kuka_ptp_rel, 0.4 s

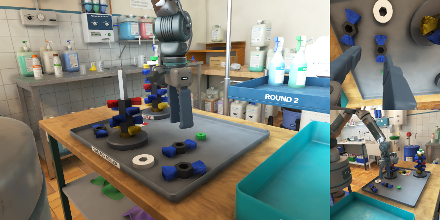R joints 8 46 103 0 30 38, 579 -72 101, 1 0 -100, 72 70 1, 58. Torso joints 275. Camera 15 -298 303, 87 41 -28, 41 -91 -4

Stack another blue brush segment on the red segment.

PTP_REL {A1 -0.57, A2 6.33, A3 -2.66, A4 0.05, A5 -3.53, A6 0.28}
GRIP(53.3)
